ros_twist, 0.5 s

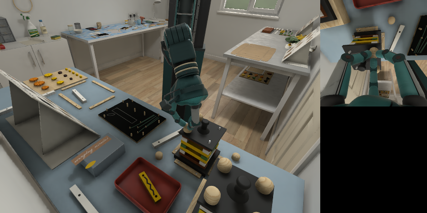R 504 83 166, -4 12 -99, -88 -48 -2, 12, tips 0 -15 152, 13 7 152, -12 7 152. Base. Camera 899 75 501, -80 -16 -58, -23 97 3

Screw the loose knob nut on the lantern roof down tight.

twist: {linear: {x: 0.000, y: -0.001, z: 0.001}, angular: {x: 0.08, y: -0.23, z: 1.99}}
gripper: {position: 0.017}
thumb: {thumb_x: 0.000, thumb_y: -0.007, thumb_z: 0.002}
index: {index_x: 0.010, index_y: 0.005, index_z: 0.004}
middle: {middle_x: -0.012, middle_y: 0.008, middle_z: 0.005}
cmd_vel: {linear: {x: 0.000, y: 0.000}, angular: {z: 0.000}}
